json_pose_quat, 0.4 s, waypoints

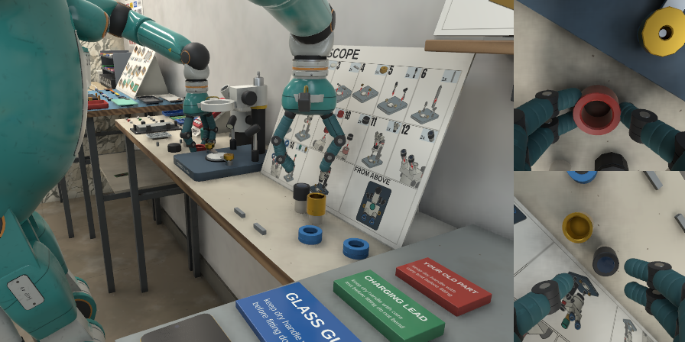R 449 -336 93, 0 -1 -100, -78 63 0, 44, tips 0 -32 145, 12 30 146, -12 30 146. L 427 122 20, -1 -1 -100, -89 -45 1, 30, tips 0 23 144, 12 -23 146, -12 -24 146. Base. Camera 34 -898 305, 46 83 -31, 87 -49 0
{"right": {"position": [0.449, -0.336, 0.093], "rotation": [0.004, 0.431, -0.902, 0.003], "gripper": 0.044, "thumb": [0.000, -0.032, 0.145], "index": [0.012, 0.030, 0.146], "middle": [-0.012, 0.030, 0.146]}, "left": {"position": [0.427, 0.122, 0.020], "rotation": [0.004, 0.851, -0.525, -0.001], "gripper": 0.030, "thumb": [0.000, 0.023, 0.144], "index": [0.012, -0.023, 0.146], "middle": [-0.012, -0.024, 0.146]}, "base": [0.000, 0.000, 0.000]}

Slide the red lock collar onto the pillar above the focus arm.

{"right": {"thumb": [0.000, -0.031, 0.145], "middle": [-0.012, 0.030, 0.147]}, "left": {"position": [0.427, 0.122, 0.048], "gripper": 0.015, "thumb": [0.000, -0.006, 0.132], "index": [0.012, 0.000, 0.138], "middle": [-0.012, 0.000, 0.137]}}
